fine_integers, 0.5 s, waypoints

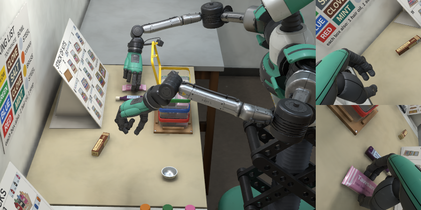R 610 -236 17, 14 1 -99, -6 100 0, 36, tips 15 22 124, 23 74 125, 6 74 125, -10 40 63, -21 39 56. L 593 349 205, 9 -4 -100, -95 31 -10, 15, tips 15 -31 124, 24 -62 125, 6 -62 125, -10 -40 66, -22 -39 60. Base. Camera 525 1581 1075, -1 -84 -54, -100 0 1
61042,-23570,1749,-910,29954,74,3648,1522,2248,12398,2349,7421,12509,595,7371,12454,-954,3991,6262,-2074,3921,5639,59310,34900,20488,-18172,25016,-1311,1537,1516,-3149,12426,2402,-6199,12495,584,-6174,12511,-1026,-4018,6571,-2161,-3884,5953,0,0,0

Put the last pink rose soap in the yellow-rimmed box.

60947,-23506,6627,12,29957,5,2128,1678,4244,11899,2264,6388,12307,595,6371,12254,-948,3984,5792,-2077,3941,5319,59311,34903,20485,-18172,25017,-1310,1584,1523,-3158,12426,2409,-6275,12563,582,-6180,12509,-1035,-4034,6509,-2135,-3881,5960,-1,6,0
